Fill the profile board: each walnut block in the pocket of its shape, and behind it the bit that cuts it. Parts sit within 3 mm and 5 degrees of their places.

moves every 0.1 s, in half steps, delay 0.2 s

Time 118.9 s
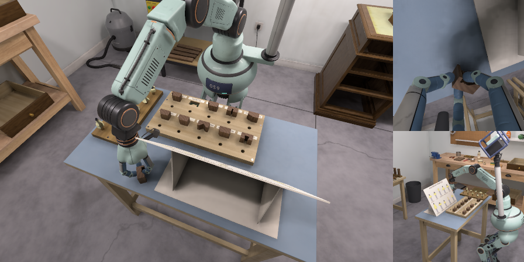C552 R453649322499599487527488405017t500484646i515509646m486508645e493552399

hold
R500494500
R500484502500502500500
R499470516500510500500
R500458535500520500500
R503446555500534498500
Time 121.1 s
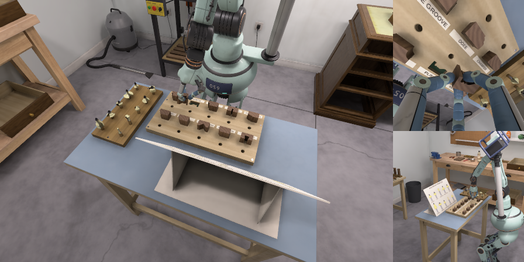C552 R493636400478597501404478517017t500484646i515509646m486508645e524503447

R534520518498526502500
R517510509498512500500i493497497m505499498
hold
hold
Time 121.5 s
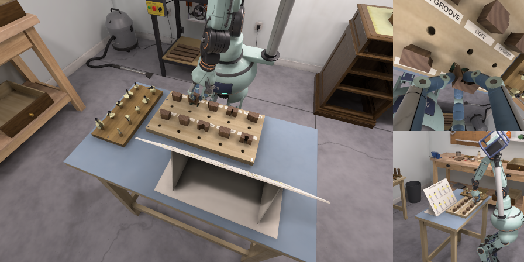C552 R501640405476597503410477537017t500484646i515509646m486508645e525504445

hold
R500502500498502500500
R500508500495502503500
R500510500495500505500
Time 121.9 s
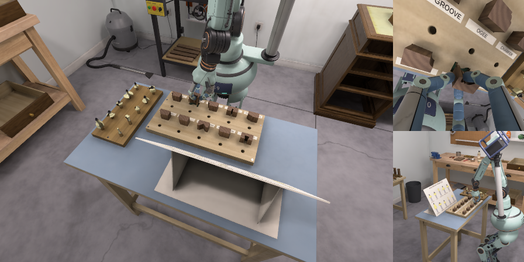C552 R501640405477597502410477537017t500484646i515509646m486508645e525504445

R502510500
R502508500
R500506500
R500504500
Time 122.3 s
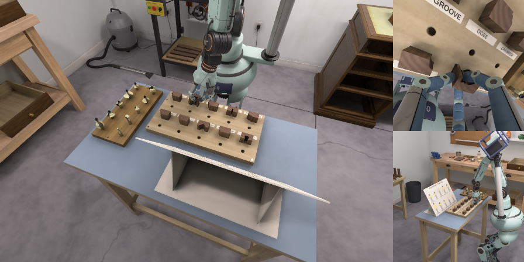C552 R501643405474597500411476538017t500484646i515509646m486508645e525504443

R504502503
hold
R502502500504500499500
R500504498507500497500
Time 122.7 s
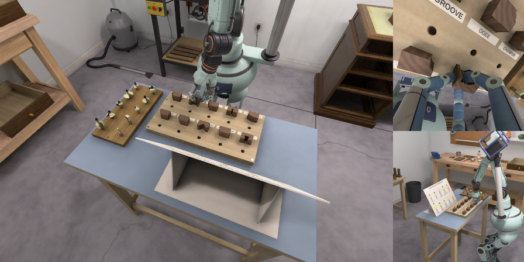C552 R501643405474597500411476538017t500484646i515509646m486508645e524505443

R499504496509500495500t500502499i492497496
R497504495509500493500
R496506497508500491500
R494506499502500488500i493498497
